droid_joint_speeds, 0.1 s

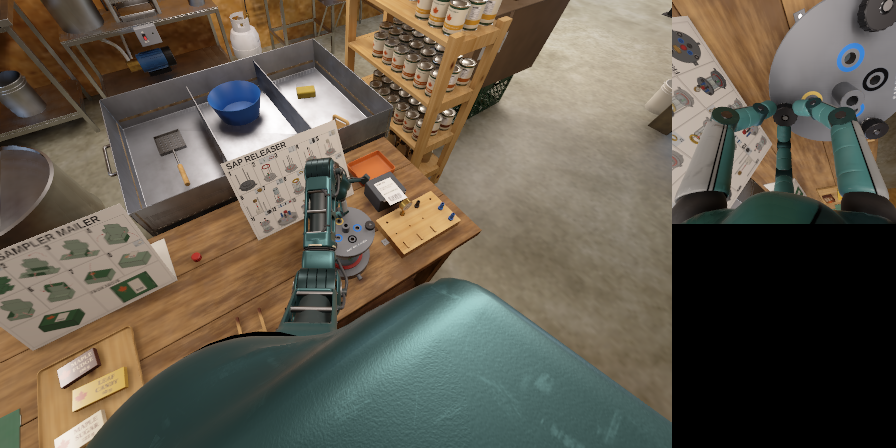R joints 46 32 76 -13 -70 -160, 433 -407 201, 0 0 -100, -40 91 0, 24, tips 0 -19 152, 18 10 152, -18 10 153. Torso joints 819. Base. Head -46 57. Camera 78 -51 900, 37 -39 -84, -72 -69 0

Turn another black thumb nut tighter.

[-0.20, 0.32, -0.56, -1.08, -0.72, 2.02, 0.95, 0.000, 0.027, -0.022, -0.031, -0.016, -0.028, 0.028, -0.015, -0.033, 0.000, 0.000, 0.000, 0.00, 0.00, 0.00]
